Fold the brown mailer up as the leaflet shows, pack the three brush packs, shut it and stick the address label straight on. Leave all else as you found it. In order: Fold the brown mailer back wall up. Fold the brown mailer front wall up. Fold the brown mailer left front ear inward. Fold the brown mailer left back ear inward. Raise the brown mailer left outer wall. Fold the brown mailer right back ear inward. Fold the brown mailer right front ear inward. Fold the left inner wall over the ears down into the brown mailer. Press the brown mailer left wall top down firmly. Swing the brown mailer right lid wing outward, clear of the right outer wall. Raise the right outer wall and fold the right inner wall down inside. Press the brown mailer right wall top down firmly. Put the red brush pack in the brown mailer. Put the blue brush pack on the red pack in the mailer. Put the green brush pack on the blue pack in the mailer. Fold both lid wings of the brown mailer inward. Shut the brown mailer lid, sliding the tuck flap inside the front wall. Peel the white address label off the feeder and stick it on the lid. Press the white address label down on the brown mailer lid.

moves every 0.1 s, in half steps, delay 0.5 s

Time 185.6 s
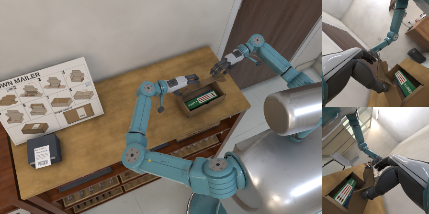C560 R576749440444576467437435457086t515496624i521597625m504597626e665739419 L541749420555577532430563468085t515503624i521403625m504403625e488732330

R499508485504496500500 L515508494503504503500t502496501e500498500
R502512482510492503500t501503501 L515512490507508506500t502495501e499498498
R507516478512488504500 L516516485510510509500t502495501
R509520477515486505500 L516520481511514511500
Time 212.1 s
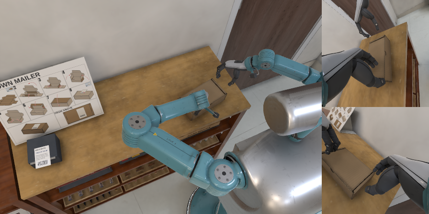C560 R588763445475595480416489553049t515513625i521578625m504577626e688733418 L547765400492600496466494406042t515483625i521427626m504425626e484700338

R518484519521438505500t500505500i500495500m500494500 L402502435509496501500t500499500i500501500m500501500
R518484519523438504500t500505500i500495500m500494500 L402500435513494499500t500498500i500499500
R514486514520446503500t500505500i500495500m500494500 L402500435516492498500i500499500
R507494508511468502500t500505500i500495500m500494500 L401500433521490498500
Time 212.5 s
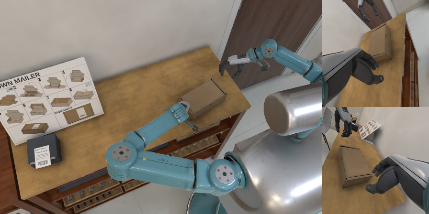C560 R592760449479597485402480509038t515518625i521571625m504570626e685730420 L526766386493600498467496406028t515476625i521433626m504433626e477700309

Rt500506500i500495500m500494500 L403500432525490499500e558512382
Rt500506500i500495500m500494500 L403498432528488500500e565516396
Rt500506500i500495500m500494500 L401496433532486499500e568528410
R500500500t500506500i500495500m500494500 L400496429535484497500e576552424
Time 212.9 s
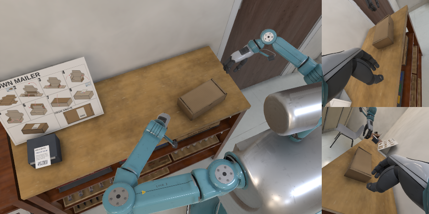C560 R595756453481598491409479463025t515523625i521565625m504562626e677727424 L505766372493600507471505404025t515473624i521434625m504434626e482703279

Rt500506500i500494500 L400496429538484498500e582588439
Rt500506500i500494500 L403496432542482499500
Rt499506500i500494500 L406496433546482497500
Rt499506500 L408496432548480497500
